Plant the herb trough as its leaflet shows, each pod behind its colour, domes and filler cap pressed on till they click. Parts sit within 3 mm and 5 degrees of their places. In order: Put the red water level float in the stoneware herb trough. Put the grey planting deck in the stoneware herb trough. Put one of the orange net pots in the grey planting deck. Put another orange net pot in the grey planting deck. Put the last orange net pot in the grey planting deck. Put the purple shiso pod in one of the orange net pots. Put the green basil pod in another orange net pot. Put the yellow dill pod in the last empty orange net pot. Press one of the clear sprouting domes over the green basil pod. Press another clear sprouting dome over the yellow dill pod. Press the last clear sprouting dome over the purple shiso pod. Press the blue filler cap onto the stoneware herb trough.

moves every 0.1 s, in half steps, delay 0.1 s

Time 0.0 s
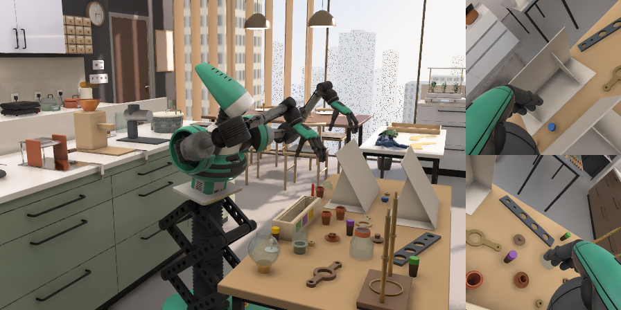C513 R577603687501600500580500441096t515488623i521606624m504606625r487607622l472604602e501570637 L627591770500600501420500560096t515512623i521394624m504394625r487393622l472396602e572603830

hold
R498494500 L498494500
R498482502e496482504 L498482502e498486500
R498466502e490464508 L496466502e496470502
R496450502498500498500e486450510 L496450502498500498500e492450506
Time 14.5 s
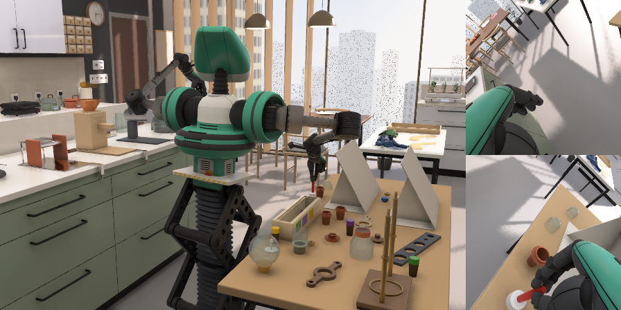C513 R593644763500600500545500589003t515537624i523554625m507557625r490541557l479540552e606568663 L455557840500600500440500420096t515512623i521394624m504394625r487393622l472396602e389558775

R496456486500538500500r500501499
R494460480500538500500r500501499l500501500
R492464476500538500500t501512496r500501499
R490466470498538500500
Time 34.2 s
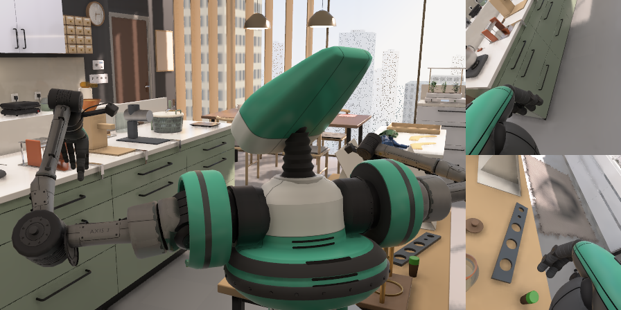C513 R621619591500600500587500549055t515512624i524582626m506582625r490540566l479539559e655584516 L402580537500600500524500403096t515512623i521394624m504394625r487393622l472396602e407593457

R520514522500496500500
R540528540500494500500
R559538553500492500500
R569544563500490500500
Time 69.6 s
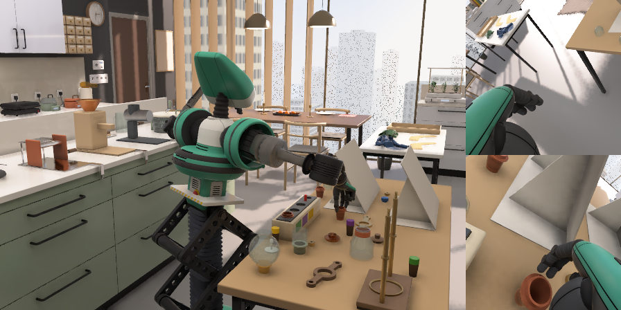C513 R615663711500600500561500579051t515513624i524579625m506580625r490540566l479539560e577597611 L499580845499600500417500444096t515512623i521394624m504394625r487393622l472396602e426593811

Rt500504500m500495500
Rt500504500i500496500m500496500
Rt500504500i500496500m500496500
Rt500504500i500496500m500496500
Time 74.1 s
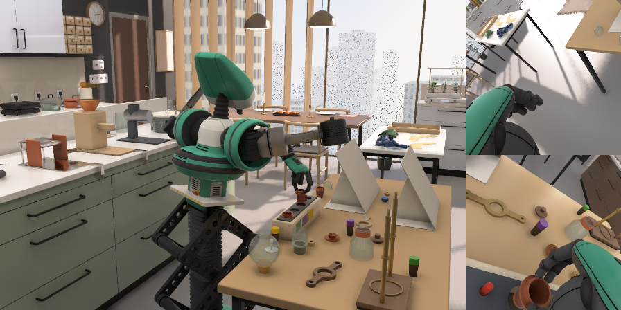C513 R571641702501600500572500431034t515522624i524570625m506573626r490542556l478542551e591573649 L499580845499600500417500444096t515512623i521394624m504394625r487393622l472396602e426593811

R500502500496500502500
R500508502494500502500e500490512
R502518502494500502500e498484518
R502526502e496482520
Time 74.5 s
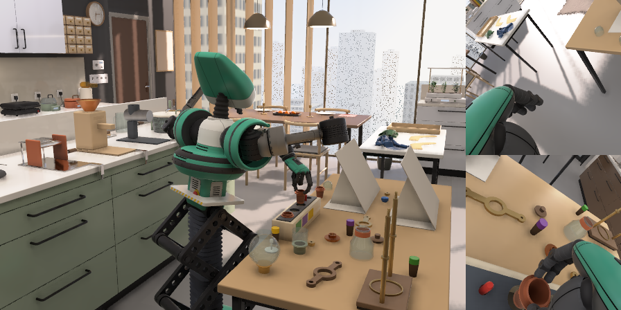C513 R571643702499600497572499431034t515522624i524569625m506573626r490543556l478542551e590571651 L499580845500600500417500444096t515512623i521394624m504394625r487393622l472396602e426593811

R500538500e498486520
R500544500e498496524
R500544498
R500534498
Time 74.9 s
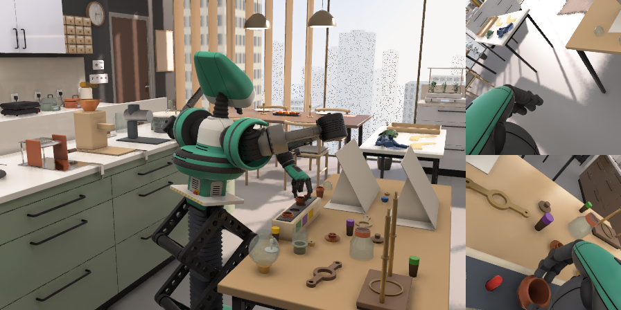C513 R571652702499600497572498431034t515522624i524569625m506573626r490543556l478542551e590570655 L499580845499600500417500444096t515512623i521394624m504394625r487393622l472396602e426593811

R500520500
R498510500
hold
hold
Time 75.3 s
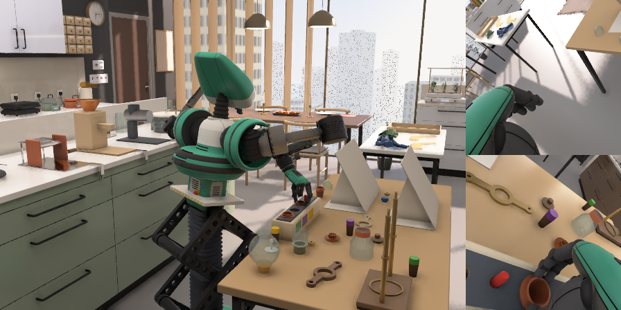C513 R571654702499600497572498431034t515522624i524570625m506573626r490543556l478542551e591572656 L499580845499600500417500444096t515512623i521394624m504394625r487393622l472396602e426593811

hold
Rt501508499i499497499m500494498
R500500500t501500500i500500501m500500501
Rt500499500i500501500m500501500
Rt500498500i500502500m500502500
Rt500498500i500502500m500503500
Rt500497500i500503500m500504500
Rt500491500i500511500m500508500r500499504l500498503
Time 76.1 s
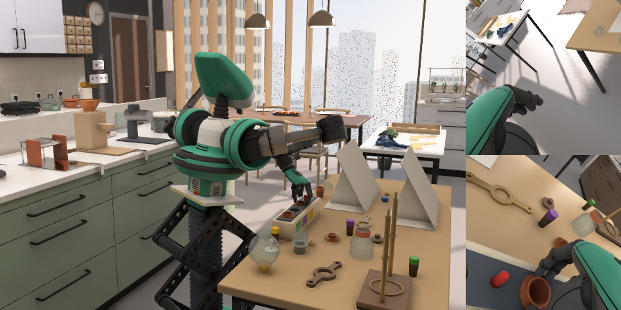C513 R571654703499600497572498431039t515520624i524572626m506575626r490543556l478542551e591572656 L499580845499600500417500444096t515512623i521394624m504394625r487393622l472396602e426593811

Rt500486500i499517499m500510499
Rt500490500i499512499r500498507l501498506
Rt500495500i499505500r500500504l500500504
Ri500499500m500501500r500501503l501500503
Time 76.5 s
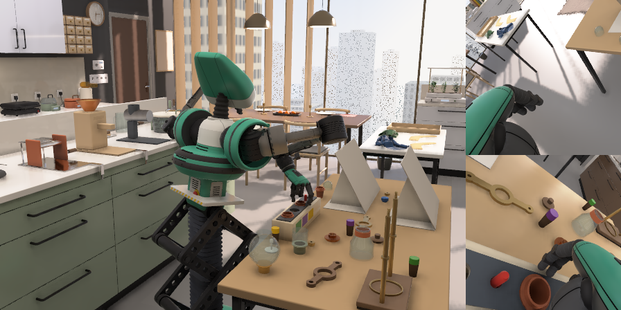C513 R571654702499600497572498431063t515508624i524587625m506585625r490541562l478540556e591572656 L499580845499600500417500444096t515512623i521394624m504394625r487393622l472396602e426593811

Rr500500502l500500502
R500498500
R500496500l500500502
R502482502500498500500r500499501
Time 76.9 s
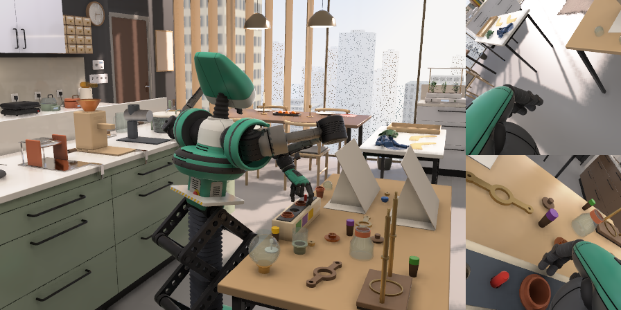C513 R571654703499600497572498431063t515508624i524585625m506585625r490541564l478540558e591572656 L499580845499600500417500444096t515512623i521394624m504394625r487393622l472396602e426593811

R504462508500494500500r500499501e494474496
R512460532500488500500r500499501l501499501e488454516
R527476566500478500500r500500501e488460540
R539492592500470500500e491482554
